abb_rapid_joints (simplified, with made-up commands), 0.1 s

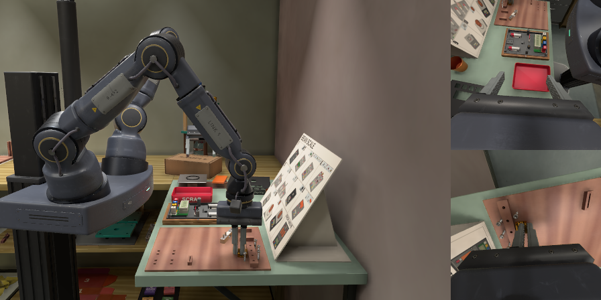R joints -10 55 -12 92 -18 36 101, 510 -169 17, 0 0 -100, -99 -11 0, 6. L joints 29 16 -25 118 30 66 -151, 296 317 159, 14 -69 -71, -98 -20 0, 90. Torso joints 568. Base. Camera 616 -1023 443, -16 97 -19, 99 17 1
T_ROB_R: MoveAbsJ [-10.1,54.8,-12.1,91.8,-17.7,36.3,101.0], v10, fine, tool0;
T_ROB_R: g_MoveTo 6.2;
T_ROB_L: MoveAbsJ [28.6,16.2,-25.2,117.7,30.5,66.5,-151.0], v10, fine, tool0;
T_ROB_L: g_MoveTo 90.0;
Set_torso [567.9];
Set_base [0.0,0.0,0.0];

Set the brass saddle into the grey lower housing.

T_ROB_R: g_MoveTo 0.0;
Set_base [-0.1,0.0,0.0];
